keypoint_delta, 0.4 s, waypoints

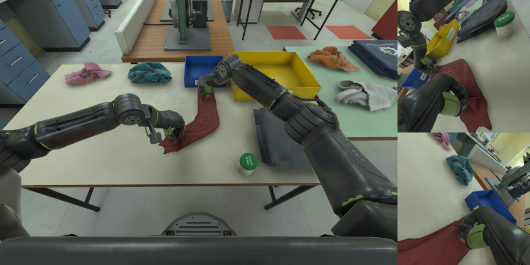R 31 486 555, -1 100 0, -57 0 82, 0, tips 17 43 122, 21 58 125, 5 58 124, -13 54 121, -28 56 109. L -86 486 330, -1 100 0, -81 -1 -58, 0, tips 16 -46 121, 21 -58 125, 4 -55 124, -12 -53 122, -27 -56 109. Base. Head 0 54. Camera 514, 0 81 59, 100 0 0

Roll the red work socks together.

R497501501t501510496i499491497m500497499r500501500l500500500 L495503503503500499503500499t501492497i499508497m500501500r500500500l500500500
